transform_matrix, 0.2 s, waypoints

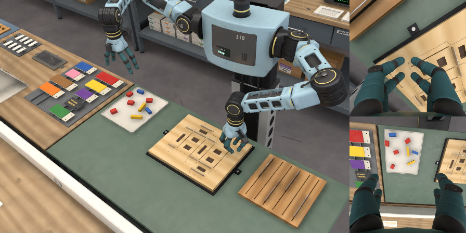R 379 -378 295, 0 0 -100, 0 100 0, 112, tips 19 -66 131, 19 66 131, -19 66 131, -19 -66 131. L 364 139 64, 2 -3 -100, 80 -60 4, 11, tips 18 14 131, 19 -14 131, -19 -14 131, -19 14 131. Base. Camera 1202 594 1124, -55 -48 -68, -58 81 -10
right matrix: -1.000 -0.001 -0.002 0.379 -0.001 1.000 0.004 -0.378 0.002 0.004 -1.000 0.295; gripper: 0.112; thumb: 0.019 -0.066 0.131; index: 0.019 0.066 0.131; middle: -0.019 0.066 0.131; ring: -0.019 -0.066 0.131
left matrix: 0.596 0.802 0.025 0.364 0.803 -0.596 -0.032 0.139 -0.011 0.039 -0.999 0.064; gripper: 0.011; thumb: 0.018 0.014 0.131; index: 0.019 -0.014 0.131; middle: -0.019 -0.014 0.131; ring: -0.019 0.014 0.131
base: 0.000 0.000 0.000

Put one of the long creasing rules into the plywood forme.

right matrix: -1.000 0.000 -0.001 0.379 0.000 1.000 0.001 -0.378 0.001 0.001 -1.000 0.295
left matrix: 0.739 0.674 0.017 0.382 0.674 -0.738 -0.021 0.203 -0.002 0.027 -1.000 0.064; gripper: 0.012; index: 0.019 -0.015 0.131; ring: -0.019 0.015 0.131
